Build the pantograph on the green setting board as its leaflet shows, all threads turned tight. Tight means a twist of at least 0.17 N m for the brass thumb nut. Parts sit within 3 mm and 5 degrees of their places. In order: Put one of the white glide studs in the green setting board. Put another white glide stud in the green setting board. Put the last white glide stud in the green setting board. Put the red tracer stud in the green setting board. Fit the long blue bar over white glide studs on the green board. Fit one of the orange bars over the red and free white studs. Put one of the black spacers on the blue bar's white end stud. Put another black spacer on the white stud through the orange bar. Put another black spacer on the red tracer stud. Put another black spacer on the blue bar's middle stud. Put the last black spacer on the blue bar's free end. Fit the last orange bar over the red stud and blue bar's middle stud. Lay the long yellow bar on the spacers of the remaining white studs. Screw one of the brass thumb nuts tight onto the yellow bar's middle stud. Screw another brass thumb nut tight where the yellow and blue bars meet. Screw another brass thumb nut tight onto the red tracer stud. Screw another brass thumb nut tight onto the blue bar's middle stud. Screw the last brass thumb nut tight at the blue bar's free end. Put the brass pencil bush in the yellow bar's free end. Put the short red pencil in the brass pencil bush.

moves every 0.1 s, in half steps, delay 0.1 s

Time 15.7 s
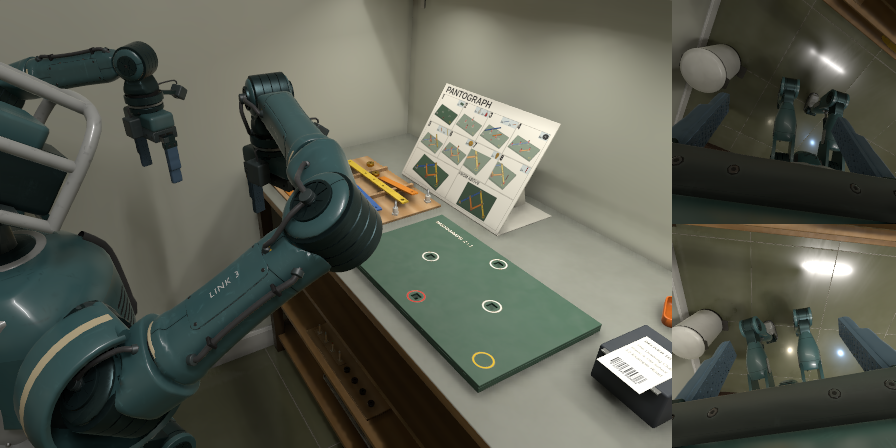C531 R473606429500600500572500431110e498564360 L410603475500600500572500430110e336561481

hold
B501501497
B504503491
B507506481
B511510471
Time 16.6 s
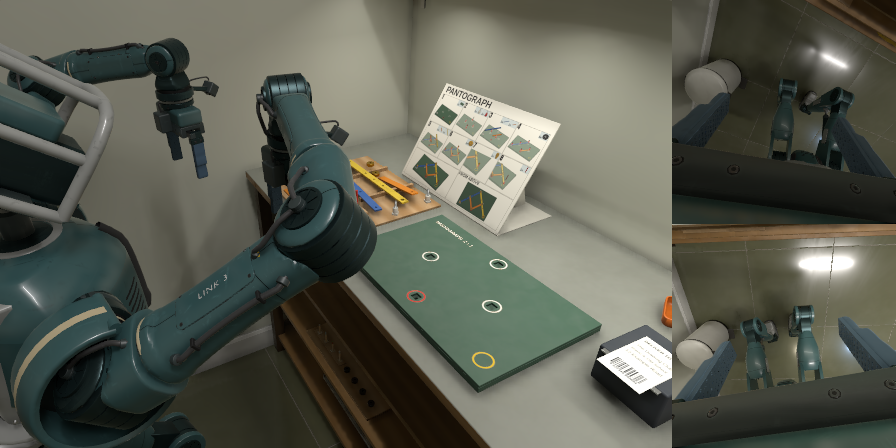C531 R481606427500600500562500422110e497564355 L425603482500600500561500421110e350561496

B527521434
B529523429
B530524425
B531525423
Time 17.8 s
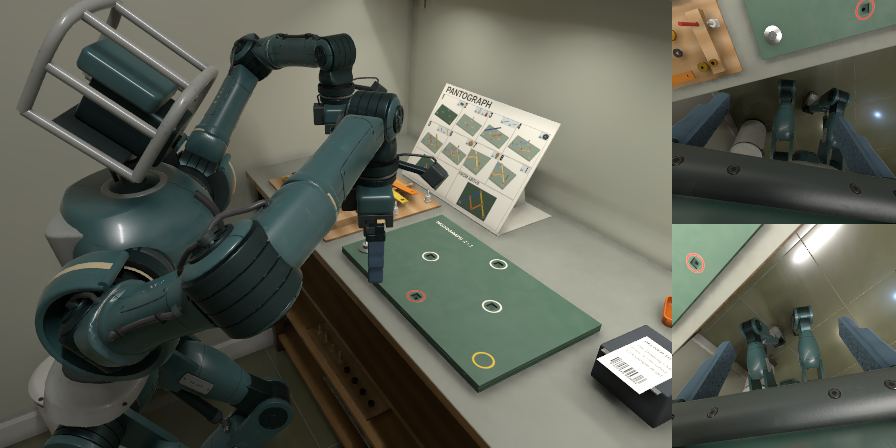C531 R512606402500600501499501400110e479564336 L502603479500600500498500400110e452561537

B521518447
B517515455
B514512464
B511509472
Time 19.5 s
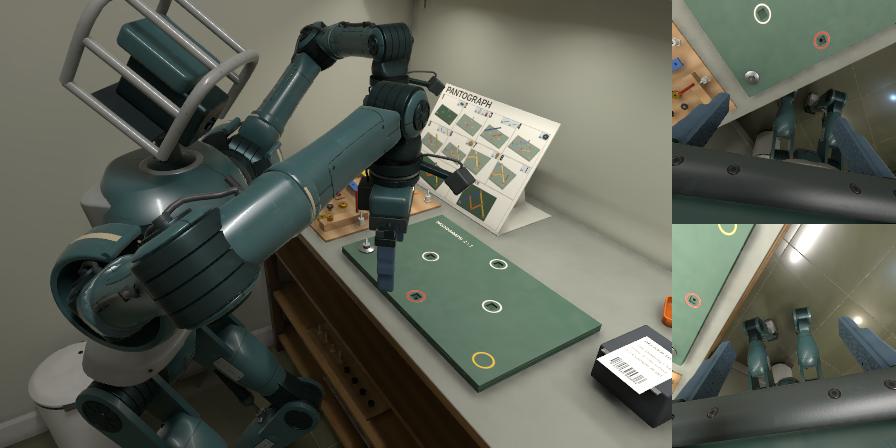C531 R517598391500600500479500402110e470559333 L523595469500600500478500403110e489555535

R500458500e500460500 L500456500e500458500
R500460500e500460500 L500460500e500458500
R500460500e500458500 L500460500e500458500
R500460500e500458500 L500460500e500458500
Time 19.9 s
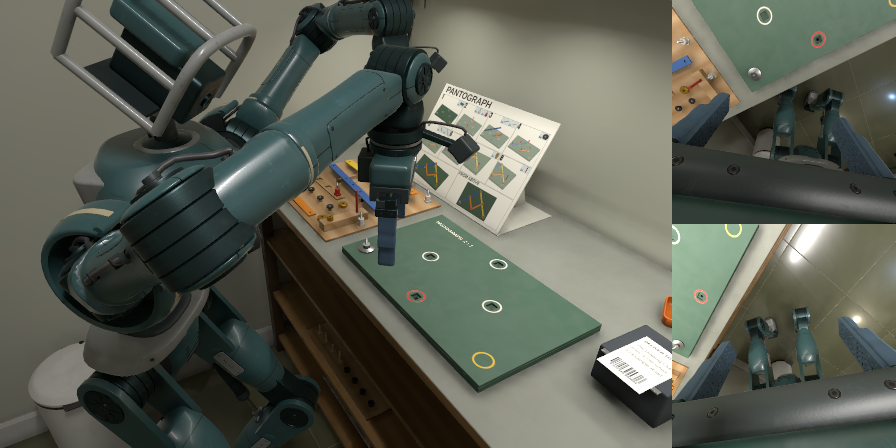C531 R517588391500600500479500402110e470549334 L524585469500600500478500403110e489546535

R500458500e500458500 L500460500e500458500
R500458500e500458500 L500460500e500458500
R500460500e500458500 L500458500e500458500
R500460500e500458500 L500458500e500458500
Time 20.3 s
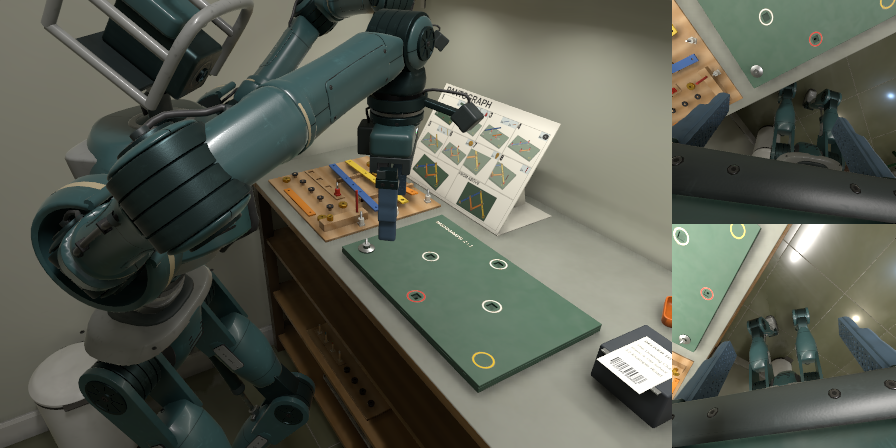C531 R517579391500600500479500402110e470540334 L523576469500600500478500403110e489536535

R500464500e500460498 L500464500e500460500
R500474500e501466496 L500474500e502466502
R500490500 Le502482502
hold
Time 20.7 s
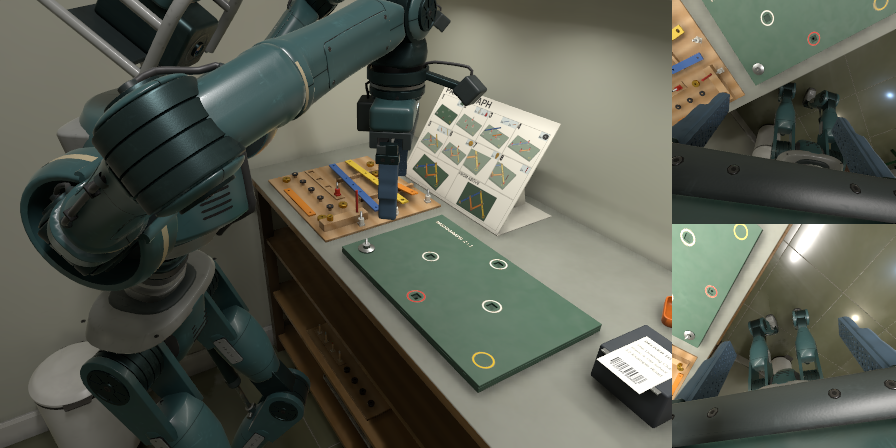C531 R517572391500600500479500402110e470532333 L523569469500600500478500403110e489528535

hold
hold
hold
R495504493500502500500 L495514517500506500460
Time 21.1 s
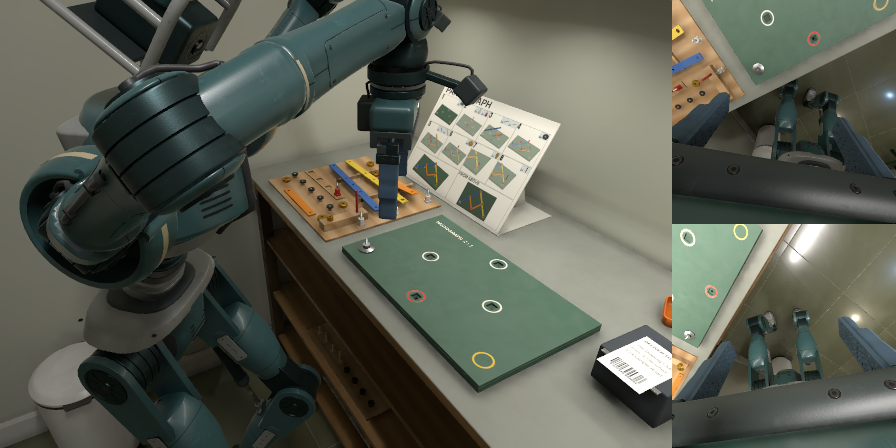C531 R517573391500600500479500402110e470531333 L523569469500600500478500403110e490527535

R490510486500504500500 L492534537500514500460
R482520475500506500500 L489552559500522500460
R473530465500508500500 L487566573500528500460
R465540454500512500500 L483578582500534500460
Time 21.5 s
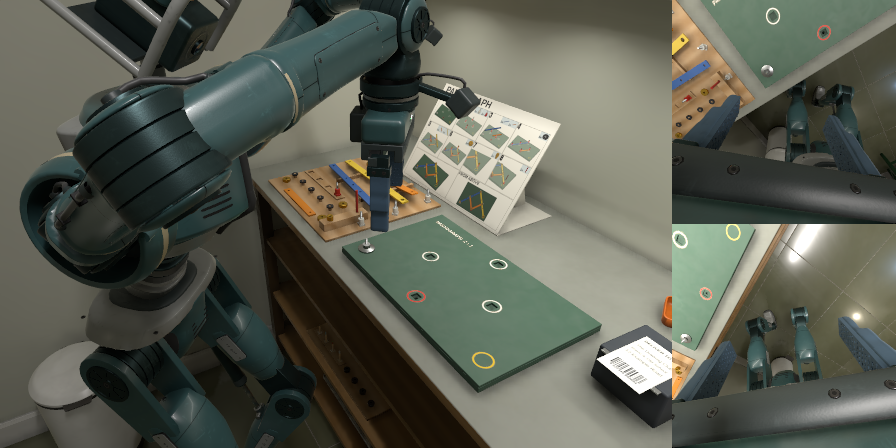C531 R514576387500600500475500403110e468532330 L522578479500600500466500406085e488534543

R460544445500512500500 L483582586500536500460
R455552438500514500500e446532445 L483588586500536500460
R451554436500516502500e440534446 L483590582502536500462
R450556431500516502500e434542445 L484592578502536500500
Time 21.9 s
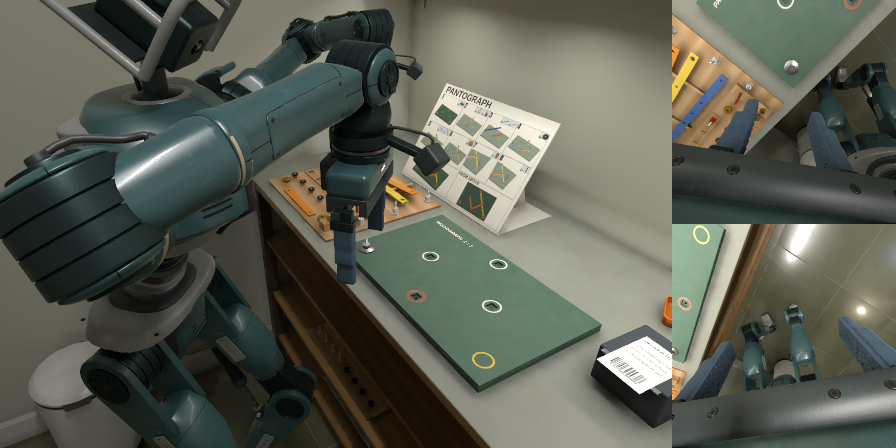C531 R505587374501600500466501406110e459539318 L518597497500600499442500419049e479557558

R448558429500518500500 L486598577500536500500
R448558431500518500500 L487600571500532500500e424590521
R450556431500516502500 L488608565502528500500
R453552436500514502500 L489612557502524498500
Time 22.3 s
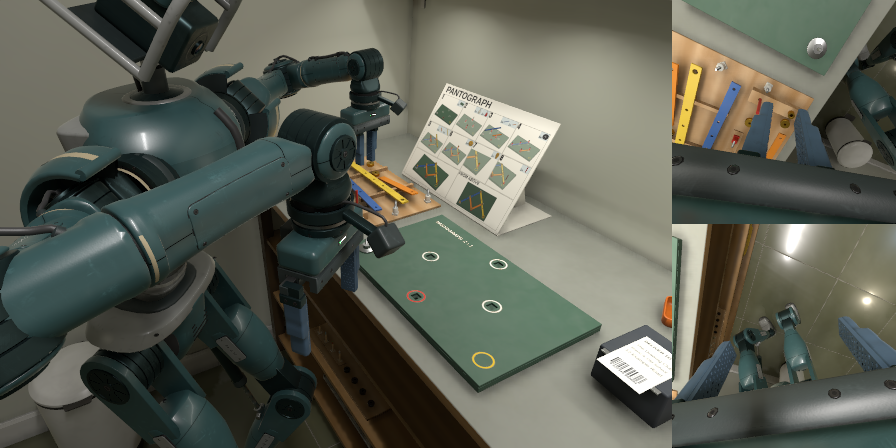C531 R494599359501600501453501412110e443550306 L514619514500600499423499436025e464580565

R456548443498514502500 L493612547500520498500
R463542452498512500500 L497602534502514498500
R470536459500510500500 L499590522502508500500e481482505
R478524470500508502500 L500568510500504500500e497478504
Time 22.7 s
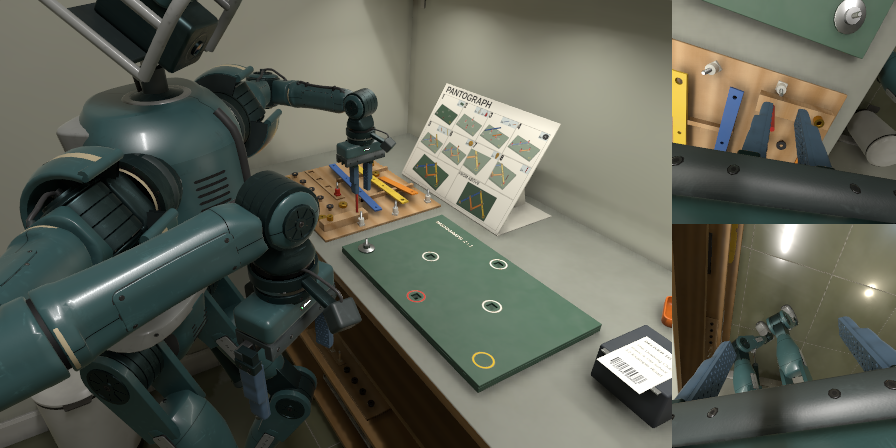C531 R485609347501600501445501416110e428562301 L512642523500600500415500447025e451587566

R487514482 L499544504e504480503
R495506491 L500522500e504492501
Le502498500
R500500500 L502500500
